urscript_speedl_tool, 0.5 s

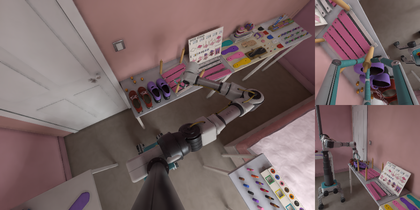R 187 951 569, -11 97 22, -57 12 -82, 20, tips 0 -17 198, 14 9 199, -15 9 199. Base. Camera 1170, 0 93 36, 100 0 0

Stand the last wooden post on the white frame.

speedl(in_tool([0.015, -0.001, 0.003, -0.04, 0.03, 0.01]), a=5)
rq_move(227)
set_thumb([0.000, 0.000, 0.000])
set_index([0.000, 0.000, 0.000])
set_middle([0.000, 0.000, 0.000])
set_base([0.000, 0.000, 0.000])
